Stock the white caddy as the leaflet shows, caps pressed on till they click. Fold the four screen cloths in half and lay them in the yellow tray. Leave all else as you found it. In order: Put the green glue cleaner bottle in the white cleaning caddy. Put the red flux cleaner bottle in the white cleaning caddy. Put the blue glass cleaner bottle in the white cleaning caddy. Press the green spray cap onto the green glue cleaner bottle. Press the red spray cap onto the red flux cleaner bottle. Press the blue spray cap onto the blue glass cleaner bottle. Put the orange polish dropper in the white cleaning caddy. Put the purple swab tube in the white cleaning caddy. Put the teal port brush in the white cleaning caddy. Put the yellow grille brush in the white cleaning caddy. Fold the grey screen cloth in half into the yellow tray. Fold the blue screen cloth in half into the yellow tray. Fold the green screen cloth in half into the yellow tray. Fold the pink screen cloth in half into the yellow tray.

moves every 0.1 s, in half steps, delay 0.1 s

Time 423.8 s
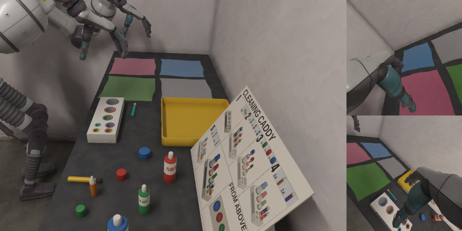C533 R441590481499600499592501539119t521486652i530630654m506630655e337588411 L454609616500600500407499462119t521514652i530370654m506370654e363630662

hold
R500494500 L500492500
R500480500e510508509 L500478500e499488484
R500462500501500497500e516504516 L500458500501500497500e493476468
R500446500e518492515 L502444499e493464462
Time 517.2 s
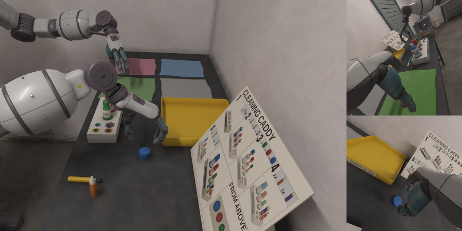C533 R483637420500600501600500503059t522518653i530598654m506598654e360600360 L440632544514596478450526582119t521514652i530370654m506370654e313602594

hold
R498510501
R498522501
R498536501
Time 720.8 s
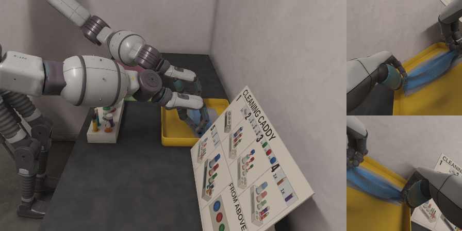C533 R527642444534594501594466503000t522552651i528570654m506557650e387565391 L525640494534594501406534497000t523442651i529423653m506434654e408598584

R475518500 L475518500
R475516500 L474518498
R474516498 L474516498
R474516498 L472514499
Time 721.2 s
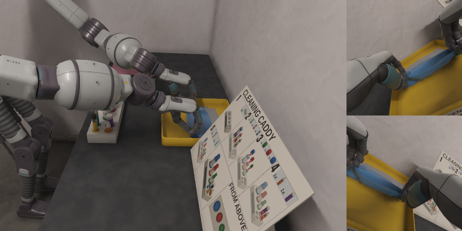C533 R522646444534594501594466503000t522552651i528570654m506557650e383567389 L520644494534594501406534497000t523442651i529423653m506434654e405602586

R474514498e483500489 L472514499
R475512500e486498490 L477512500
R481508500 L479510501
R485508499 L485508501
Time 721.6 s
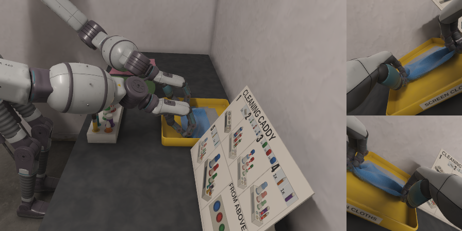C533 R517648444534594501594466503000t522552651i528570654m506557650e380567387 L514646494534594501406534497000t523442651i529423653m506434654e402605588

R489508499 L489506499
R494504500 L496504499
hold
L500500500
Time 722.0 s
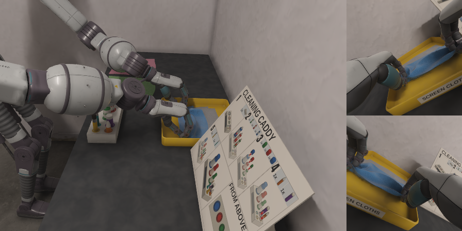C533 R515649444534594501594466503000t522552651i528570654m506557650e379568387 L513647494534594501406534497000t523442651i529423653m506434654e401605588

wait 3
R506492498 L506494500e508492504
R512484498 L513484500
R521474499 L522474501
R523472500 L523470500
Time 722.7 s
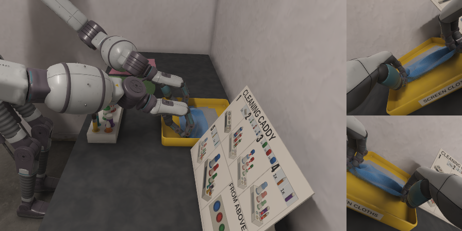C533 R517647444534594501594466503000t522552651i528570654m506557650e380567387 L514645494534594501406534497000t523442651i529423653m506434654e403604588

R525466500 L525468500
R525466500499500498500 L525466500499500498500
R525466500i501480492 L525466500
R525468500 L526468502
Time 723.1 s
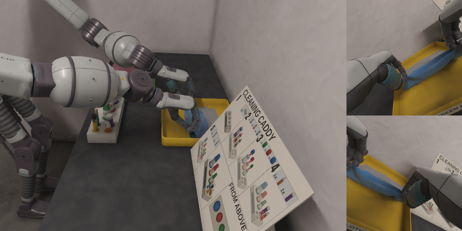C533 R522641444535594501594465503000t522552651i528570654m506557650e383564387 L520639494534594501406534497000t523442651i529423653m506434654e406601587

R527466499 L528466501e521474495
R527468499 L527468499501500497500
R528468501499500498500 L527468499
R528470501e520484508 L528470501
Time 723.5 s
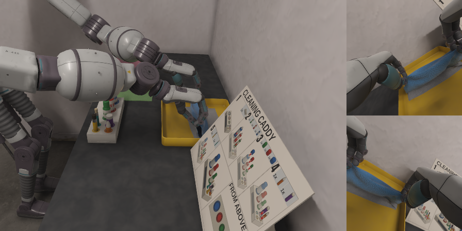C533 R528633444535594501594465503000t522552651i528570654m506557650e388561389 L526631494536593501407536497000t523442651i529423653m506434654e410595585

R530470500e522482507 L530470502
R530470500e520486510 L530472500
R530478500500502500500e518492511 L530476500
R534472499501502497500e519490512 L532472500499500498500
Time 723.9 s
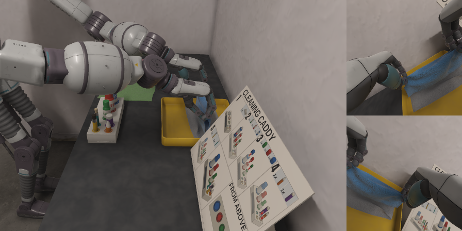C533 R534627444535594501593465503000t522552651i528570654m506557650e392558391 L532625494535594501407535497000t523442651i529423653m506434654e414590582

R532476502501500496500 L532478502499500496500
R534476501 L534476501
R534480501499500498500 L534482501501500497500
R538480500499500498500 L538480500e523464494
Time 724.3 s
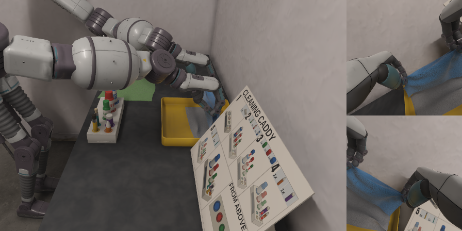C533 R542622444537593501593463503000t522552651i528570654m506557650e397556394 L539620494537593501407537497000t523442651i529423653m506434654e417586579

R539482501499500496500 L538482500501500496500e530452500
R539484501 L539482501e530448500
R539480501501500496500 L537480502e527448497
R534482501 L537480502499502498500e523450494
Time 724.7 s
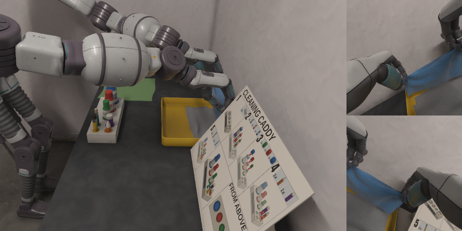C533 R549619444539592501592461503000t522552651i528570654m506557650e401556398 L547617494539592502408539497000t523442651i529423653m506434654e422578579

R532486500 L532486502e521454495
R528484503 L528484501499500498500e519456493
R521492499499500498500 L522490501e515466495
R515492499 L515492501499500498500e509476497
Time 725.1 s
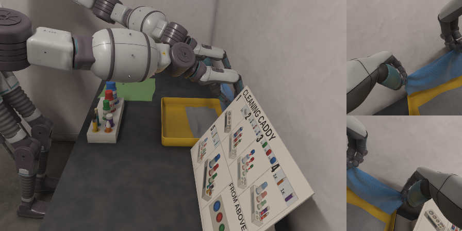C533 R556615444540592501592460503000t522552651i528570654m506557650e405554402 L554614495540592502408540498000t523442651i529423653m506434654e427568577

R508496499 L506496500e504488499
R503496501
hold
hold
